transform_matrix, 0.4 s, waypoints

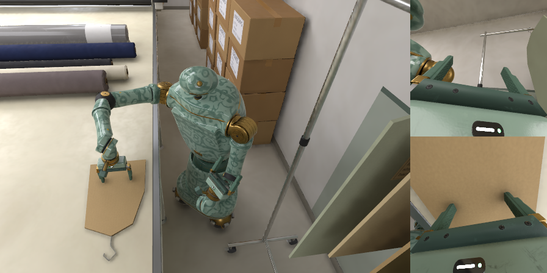R 613 -120 20, 0 0 -100, 71 -70 0, 110. L 361 307 169, -46 17 87, 36 93 1, 110. Camera 988 609 961, -61 -42 -67, -60 80 4
right matrix: 0.705 0.709 -0.001 0.613 0.709 -0.705 0.000 -0.120 -0.001 -0.001 -1.000 0.020; gripper: 0.110
left matrix: 0.815 0.358 -0.456 0.361 -0.316 0.934 0.168 0.307 0.486 0.007 0.874 0.169; gripper: 0.110

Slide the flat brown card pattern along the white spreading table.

right matrix: 0.705 0.709 -0.010 0.565 0.709 -0.705 -0.006 -0.170 -0.011 -0.003 -1.000 0.016
left matrix: 0.815 0.359 -0.455 0.362 -0.316 0.933 0.169 0.307 0.485 0.006 0.874 0.169
